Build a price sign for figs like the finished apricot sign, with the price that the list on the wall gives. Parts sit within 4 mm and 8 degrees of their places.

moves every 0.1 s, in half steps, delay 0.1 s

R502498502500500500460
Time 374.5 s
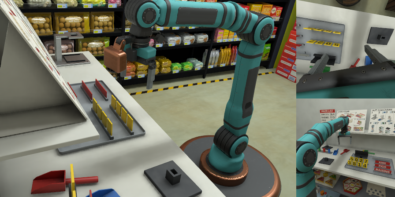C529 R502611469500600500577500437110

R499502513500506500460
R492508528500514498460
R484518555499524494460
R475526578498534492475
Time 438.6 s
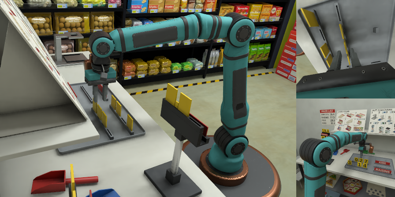C529 R467649497500600500413499451026

R502510500500502500496
R502526500
R502544500
R504550499
R504544499
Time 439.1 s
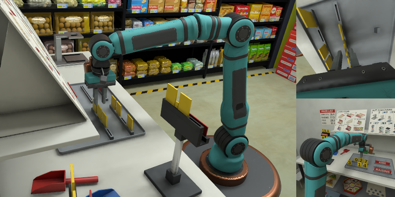C529 R467653497500600500413500452022

R502532500
hold
hold
hold
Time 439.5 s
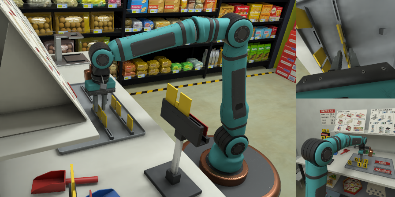C529 R467660497500600500413500452022

R504498501500500500478
hold
hold
R502498500
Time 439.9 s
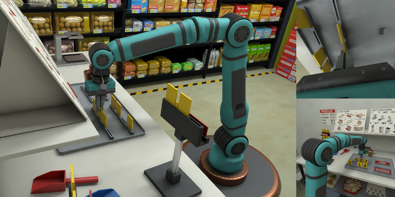C529 R467660497500600500413500452003

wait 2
R502474500
R502448500
R502414500
R504394499500500500500
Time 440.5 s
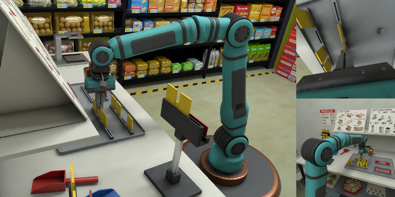C529 R467653497500600500413500452003

R511376493
R522370487
R541374472500498500500
R558384458
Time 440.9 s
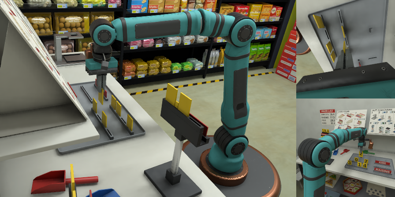C529 R469635496500600500412500452003

R577400443
R592416434500498500500
R598432428
R604438427500498498500
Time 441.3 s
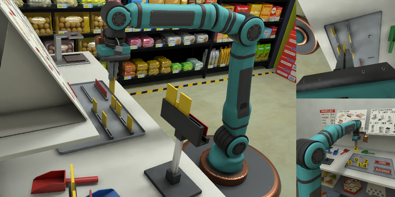C529 R484617484499600500413500450003

R604442425500498498500
R606440424
R605440423
R606440424498498500500
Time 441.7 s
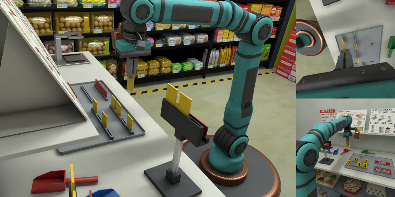C529 R502607471500600501414500450003

R604442425
R604442425498498498500
R603440423500498498500
R603442421
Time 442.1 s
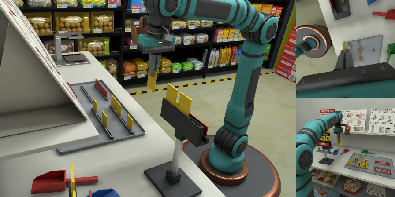C529 R519597458500600500414500449003

R601440420500498498500
R598442418
R595440413498498498500
R590442408
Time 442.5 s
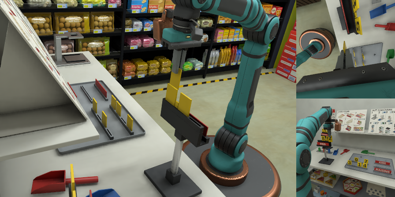C529 R536587444500600500415500448003

R582442401500496498500
R575444397
R567444388
R556450385
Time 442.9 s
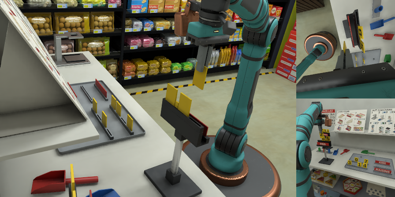C529 R548578429500600501415500447003

R528480389498498500500
R498516400
R466558424
R448580450500498498500
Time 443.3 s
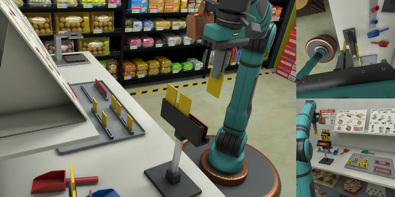C529 R551578409500600500416500446003

R449578473
R460558485
R478534493
R491514498
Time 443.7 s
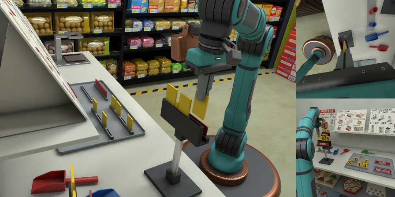C529 R544589404501600500416501445003

hold
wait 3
R499498504
hold
hold
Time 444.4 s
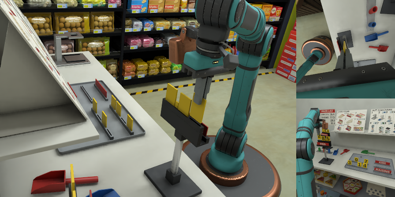C529 R543590404501600500416501445003

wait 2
R501500504
R503502503
R503506503
R503508503498500500500
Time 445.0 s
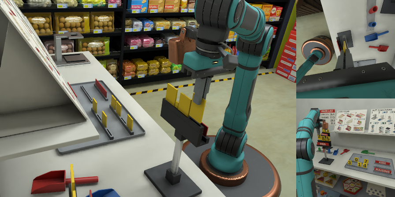C529 R543591405501600500416501445003

R501510504
R501510504
R500510502
R500510502
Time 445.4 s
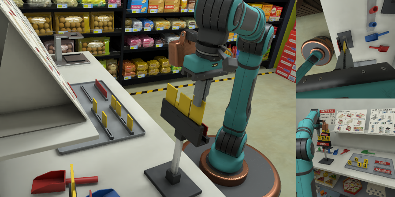C529 R543593405501600500416500445003

R500508502
R503508503
R503510503
R503510503
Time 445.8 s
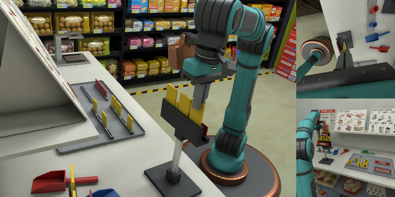C529 R544595405501600500416500445003

R500508502
hold
hold
hold
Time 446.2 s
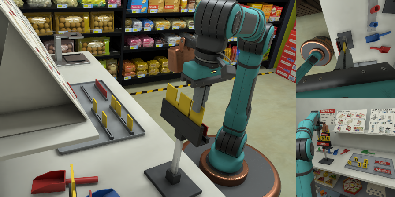C529 R544596405500600500416500445003

R500498502500500500515
hold
hold
hold
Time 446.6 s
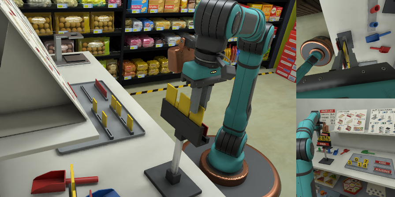C529 R544596405500600500416500445018

R503496503
R503484503
R503466503
R515446513
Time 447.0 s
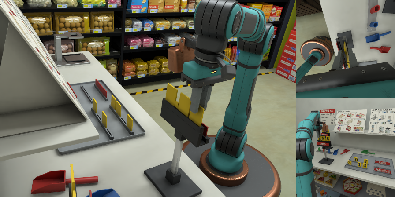C529 R544595405501600500416500445018

R536438524500500500540
R563446543500500500540
R585466556500500500540
R594486563500500500540
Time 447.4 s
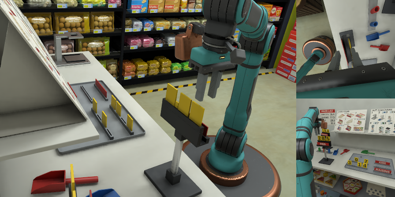C529 R549587408500600500416500445043

R594494563500500500540
R580496553500500500528
R558496540
R534496525
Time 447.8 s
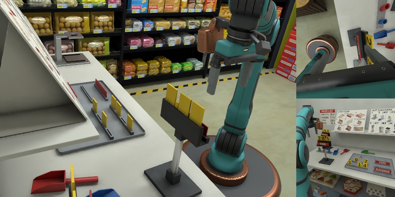C529 R566585419500600500416500445110

R515498513
hold
hold
hold
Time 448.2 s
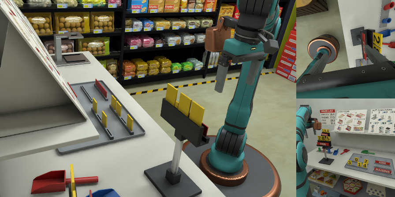C529 R569585421500600500416500445110

hold
hold
hold
hold
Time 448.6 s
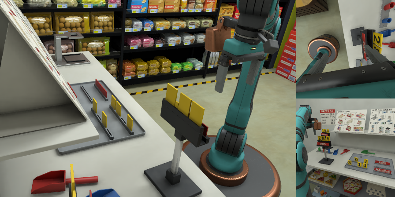C529 R569585421500600500416500445110

hold
hold
hold
hold
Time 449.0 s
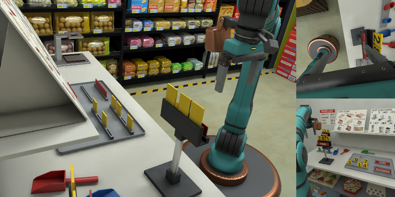C529 R569585421500600500416500445110

done
